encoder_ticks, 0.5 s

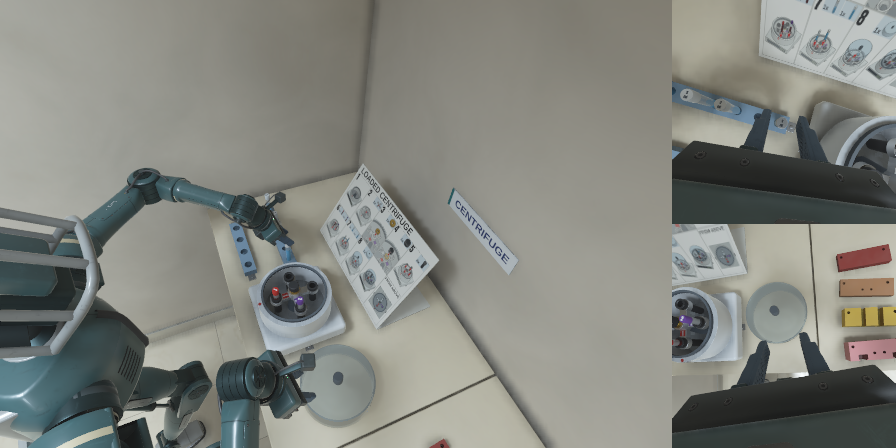R joints 103 71 -78 133 -97 90 62, 409 -263 250, 50 0 -87, -1 -100 0, 43. L joints 84 43 -84 96 -119 72 53, 595 194 133, 53 -4 -85, -6 -100 0, 36. Torso joints 346. Base. Camera 300 -518 1050, 37 55 -75, 85 -52 3
3214,2858,1157,3562,940,3075,2750,43,3004,2543,1093,3145,697,2865,2647,36,346,0,0,2048

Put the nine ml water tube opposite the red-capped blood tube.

3214,2858,1157,3562,940,3075,2750,43,2974,2542,1082,3143,668,2838,2659,36,346,0,0,2048
